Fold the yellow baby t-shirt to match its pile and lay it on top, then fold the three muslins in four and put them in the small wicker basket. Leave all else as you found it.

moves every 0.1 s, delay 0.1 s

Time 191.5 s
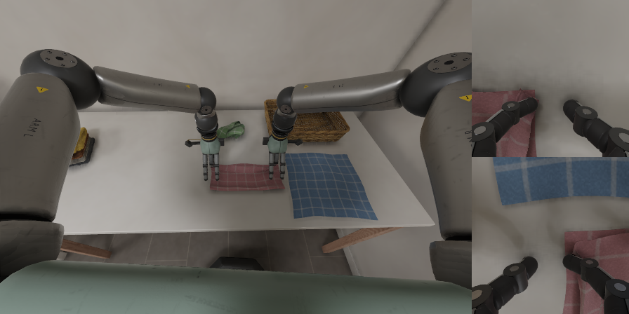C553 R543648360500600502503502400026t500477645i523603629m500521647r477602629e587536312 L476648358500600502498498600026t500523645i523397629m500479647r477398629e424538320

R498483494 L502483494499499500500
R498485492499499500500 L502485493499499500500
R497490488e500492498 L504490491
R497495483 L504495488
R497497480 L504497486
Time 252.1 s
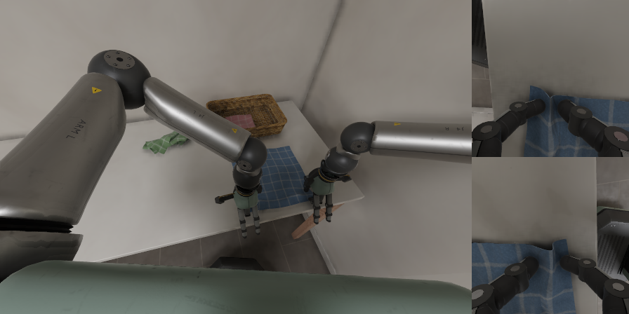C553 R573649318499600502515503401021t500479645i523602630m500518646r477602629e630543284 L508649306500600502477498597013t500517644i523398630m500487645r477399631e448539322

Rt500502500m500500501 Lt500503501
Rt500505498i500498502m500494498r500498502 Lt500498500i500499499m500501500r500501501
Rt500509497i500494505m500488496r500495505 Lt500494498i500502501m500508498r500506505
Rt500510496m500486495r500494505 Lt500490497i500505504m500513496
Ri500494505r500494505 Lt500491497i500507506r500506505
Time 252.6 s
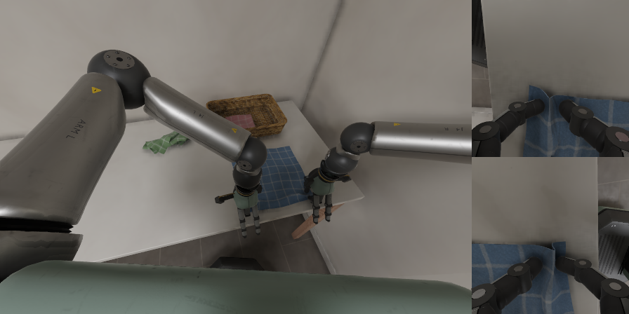C553 R573650318499600503515503401009t500484643i523599632m500510643r477600632e630543283 L508649306500600502477498597011t500517644i523401633m500489644r477400631e448539322

Rt500505499i500494505m500495499r500494505 Lt500495499i500506504m500505499r500506505
Rt500501501i500493505m500501502r500493505 Li500504503m500500501r500506505
Rt500503500m500498500 Lt500499501i500502501m500499501
Rm500498500r500495504 Lt500500501i500497498m500497502r500500499
Rt500505499i500496502m500495499r500494503 Lt500503502i500489491m500493503r500490492
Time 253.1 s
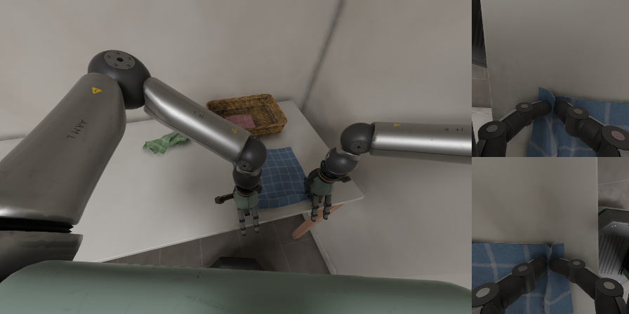C553 R573650318499600503515503401001t500488643i523590639m500506643r477590639e630543283 L508649306500600502477498597001t500513643i523409639m500494643r477408638e448539322

Ri500495503r500495503 Li500486489m500493503
Rt500504499i500495503m500497499 Lt500503502i500490492
Rt500503500i500495503m500498500r500495502 Lt500503502m500494502
Rt500501500i500498501m500501501r500497501 Lt500504502m500493503
Ri500501499m500502501r500499500 Lt500504502m500493503
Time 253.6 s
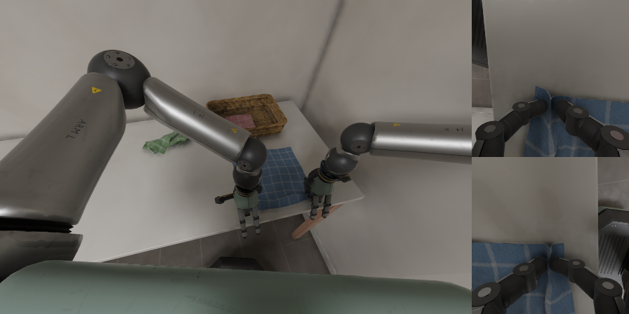C553 R573650318499600503515503401000t500488644i523584643m500506644r477583643e630543283 L508649306500600502477498597006t500513644i523398630m500490645r477399630e448539322

Ri500504498m500502501r500505497 Lm500493503
Rt500500501i500506496m500502501r500508496 Lt500504502m500493503
Rt500499501i500507495m500502501r500509495 Lt500504502m500493503
Rt500501500i500508495m500499500r500508495 Lt500499501m500498502
R500499499t500504499i500504497m500494498r500503498 L499501500t500495500m500503501
Rt500508497i500497502m500489495r500497501
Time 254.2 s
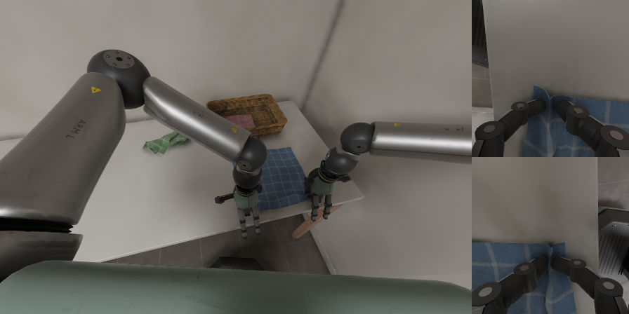C553 R573650318499600503515503401002t500488644i523591638m500508645r477591638e630543283 L508649306500600502477498597008t500514645i523397629m500488646r477399630e448539322

R499499499t500509497i500495503m500488495r500494504 L499501499t500494499m500504500
R499497499i500493504r500493504 L498499500t500494500m500504501
R498493501i500493504r500493504 L498495501500502500500m500504501
R498490502500499499500i500493504r500493504 L497492503500504500500t500494500m500505500
R497489503499498499500i500493504m500487494r500493503 L498490503500504500500t500493499m500508499
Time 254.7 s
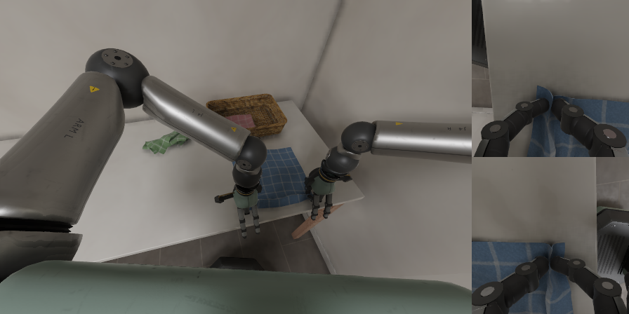C553 R573648318499600503515503401000t500490644i523586641m500507645r477585641e630543283 L508648306499600501478499597000t500509646i523397629m500491648r477399630e448538322

R497487505t500508496 L497487506500503500500t500495498m500507497
R496480511500499500500 L496480512501502500500t500491496i500502502m500514494r500501500
R494474516501500500500r500499501 L495474517t500486493i500505505m500520490r500504503
R493472517i500499500 L494472519501501500500t500485493i500506505m500522489r500507505
R493472518501501500500 L493472520501501500500i500507505r500506505e488479495
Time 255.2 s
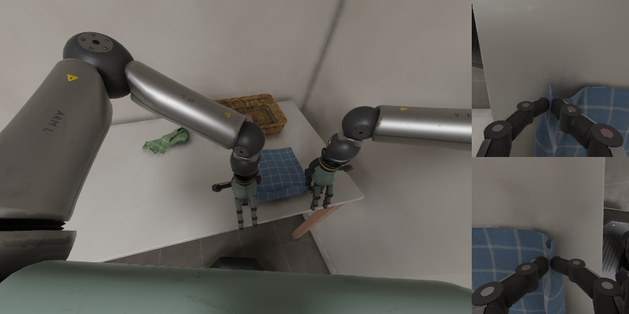C553 R571639323499600502517502401000t500490644i523579645m500507645r477578644e628538285 L507639312499600502483498599000t500508646i523399631m500492648r477402633e443531321

R494472518i500499500 L494472520501501500500i500506505r500504503e490479494
R494472518i500499500r500499500e491483506 L494472520i500507505
R494471518501501500500e486474506 L494472520501501500500i500507504r500502501
R493471518e486475506 L494472520i500506504
R493471518501500500500e488482505 L493472519501500500500i500507504r500502501
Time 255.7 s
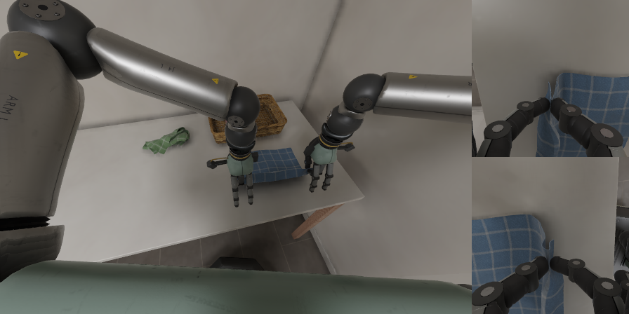C553 R568625333499600504515504401000t500490644i523577645m500507645r477577645e623528287 L504624323500600504485496599000t500508646i523410639m500492648r477410639e437521317

R494476516501500500500 L494475517501500501500i500507504r500503502
R497486508 L497486509r500504502
Li500504502
Li500504502
Lr500503502
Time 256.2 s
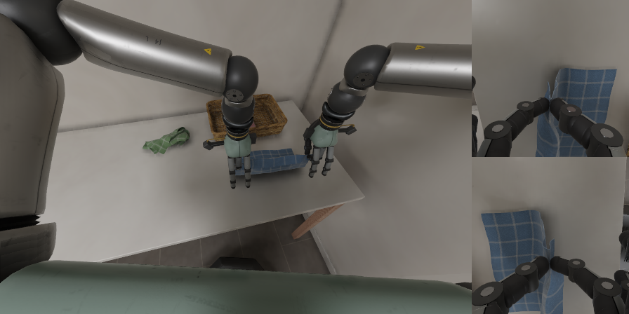C553 R567615340499600505515505401000t500490644i523577645m500507645r477577645e619522288 L502615330499600505485495599000t500508646i523418643m500492648r477415642e435515315

Lr500504502
Li500502501
L498500498r500501500
Li500501500r500501500
Lr500502501
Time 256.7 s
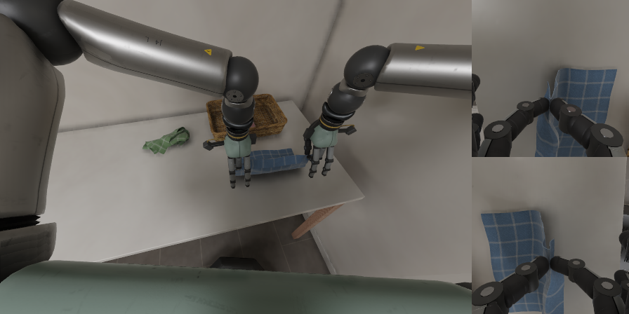C553 R567615340499600505515505401000t500490644i523577645m500507645r477577645e619522288 L502615330499600505485495599000t500508646i523421645m500492648r477419644e435515315

Lr500503501
hold
R498499498 L499499499
R497490495501501500500e499491497 L497490496501501499500
R495478491503501500500e499481491 L495478493502501500500
R493470487503501500500e501480488 L494470490503501500500e495475487
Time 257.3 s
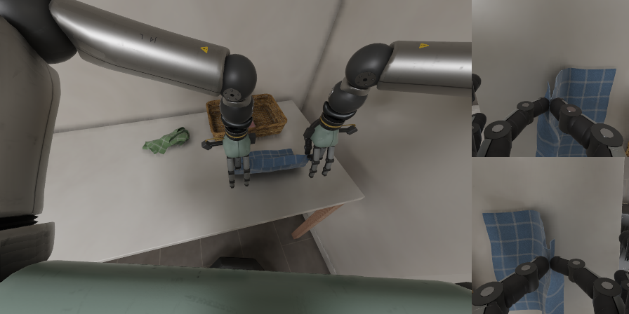C553 R566612338499600506514506401000t500490644i523577645m500507645r477577645e619521287 L501612329499600506486494599000t500508646i523422645m500492648r477422645e434515314

R494469486503501500500e501481487 L493469489503501500500e495469482
R494469487503501501500e499478485 L493469490503501500500
R494470488502501501500e499480485 L494470491503501501500
R494469489502501500500e499483487 L494470491503501501500
R494470488502501500500e497480485 L493471491502501500500e492481483
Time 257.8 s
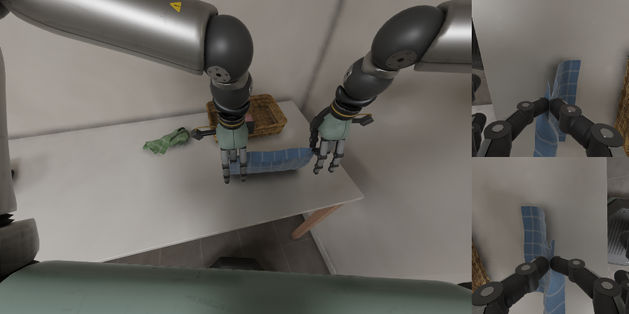C553 R563596333498599512512512401000t500490644i523577645m500507645r477577645e620510279 L498596325498599512488488599000t500508646i523422645m500492648r477422645e430501306

R491474489502501500500e494480487 L491474491502501500500e491478479
R488480489502501500500e493486494 L487480492502501500500e490482482
R486484491501501500500e493490498 L486483494501501500500e487489487
R485485492501501500500 L486485494501501500500
R485485492501501500500 L485485494501501500500
